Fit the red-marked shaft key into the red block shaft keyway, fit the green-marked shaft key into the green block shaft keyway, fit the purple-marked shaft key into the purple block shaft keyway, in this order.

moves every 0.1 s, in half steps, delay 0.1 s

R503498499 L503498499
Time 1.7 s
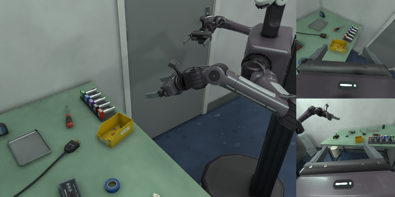C536 R558682631449507414415513551110e671691678 L499670504429550549552491585110e614654436

R503494499 L503494499
R502482501e500484500 L502482501e498484499
R502468501e500466500 L502468501e498468499
R504454499e500458500 L503454499e496458499
R504450499e497458501 L503448499e496456499
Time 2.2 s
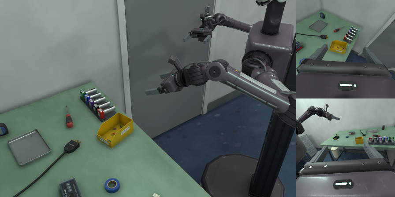C536 R558677631449507414415513552110e671687679 L499665504429550549552491585110e614650436

R503454499e497458501 L502454501e496458499
R502458501e497458501 L502458501e496460499
R502458501e500458500 L502458501e498460499
R503460499e500460500 L503458499e500460500
R503462499e500462500 L504460499e500460500
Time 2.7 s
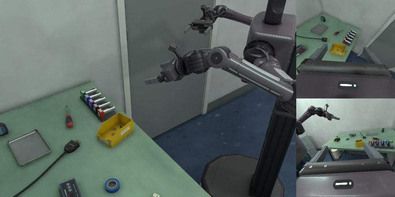C536 R558664631449507414415513552110e671676679 L499653504429550549552491585110e614638436

R503462499e498462499 L503462499e498462499
R504468499e500460500 L503470499e500460500
R503482499e503472499 L502484501e502472501
R502496501
L503498499
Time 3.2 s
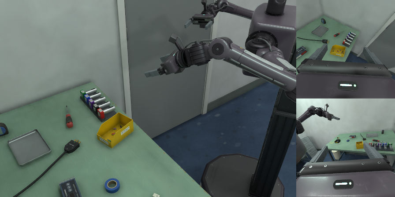C536 R558657630449507414415513551110e671666678 L499645504429550549552491585110e614628437

hold
hold
hold
B503501504
B510503513
B519505525
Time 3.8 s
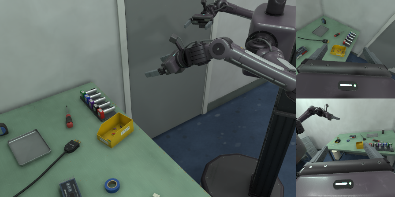C536 R557657630450507414415513551110e670666679 L500645503428550548551491585110e615628436

B528508537
B536511547
B543513555
B548514562
B551516567
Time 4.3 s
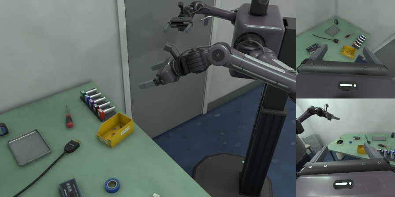C536 R525657617465507407407513536110e634666683 L490645482421550535536491593110e615628435

R503498497 B552517570
B553517570
B552516568
B549516565
B545514560
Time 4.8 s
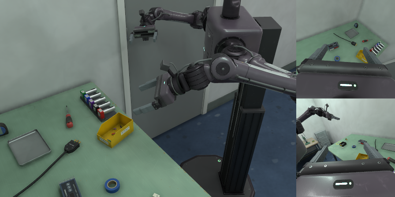C536 R483657585491507401401513510110e570666678 L484645445414550513510491599110e618628434

B539512553
B533510544
B525507533
B516504521
B507502510
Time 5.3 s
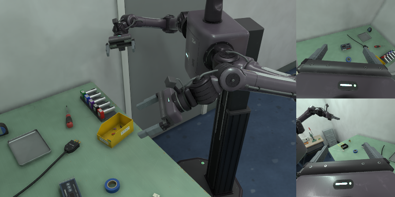C536 R461657558508507401401513493110e528666664 L486646421413550499493491599110e620629434

hold
hold
hold
hold
hold
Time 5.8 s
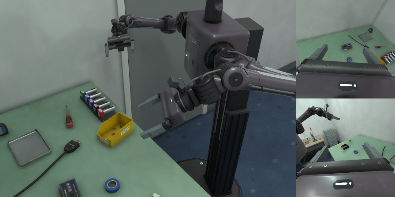C536 R461657557509507401401513492110e524666662 L487645421413550498493491599110e620629433

hold
hold
hold
R501512496509504499500
R498528489518508496500
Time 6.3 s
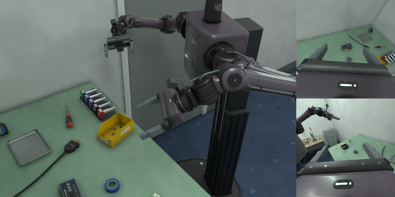C536 R460657557509508401401513493110e524666662 L487645420413550498492491599110e620628433

R496538482523510493500 L500500500
R496546480529512491500
R496548482533514490500
R496548482532514492500
R495550484532514492500
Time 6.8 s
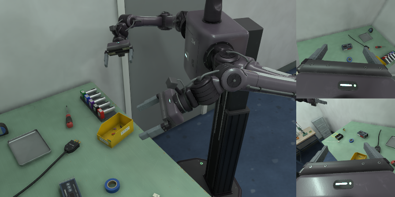C536 R458669552499533406403521508110e520661663 L487645420413550498492491599110e620628433

R496552482532516492470
R496550482530518491500
R496550482529520491460
R496552482529520491460
R496552482529520491460
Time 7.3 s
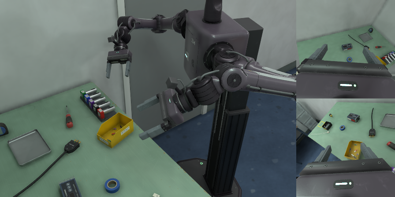C536 R456686546488562422409524533076e508664656 L487645420413550498492491599110e620628433

R494552481528522493460
R494552481528522493460e452514456
R496552480526524492472e449498457
R496552480524524491500e449488459
R496554480523526493500e448484455
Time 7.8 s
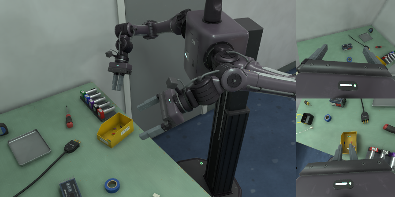C536 R454699540480579442419520555019e497667646 L487645420413550498492491599110e620628433

R494556481523526493500e448484448
R495556479522526493500e447482438
R496556480522528493500e449480434
R496556480522530493500e452478431
R497556478519530494500e456476426
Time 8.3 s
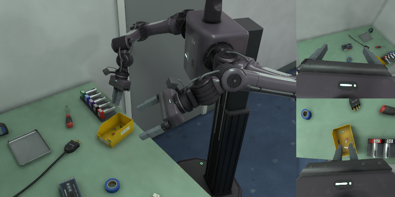C536 R452717533474591469440510579019e480661627 L487645420413550498492491599110e620628433

R497558478519530494500e460476421
R496556480517528493500e467476419
R497544484515524494500e475478430
R499530489510518497500e485482446
R501514496e493490470
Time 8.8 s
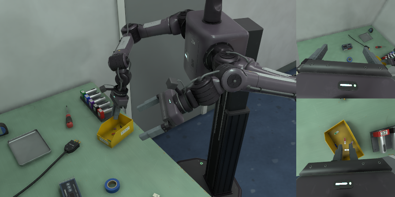C536 R451730528474596488460501592019e473655611 L487646420413550498492491599110e620629433

hold
R503498503500500500500
hold
R498502499
R486514491e496492486
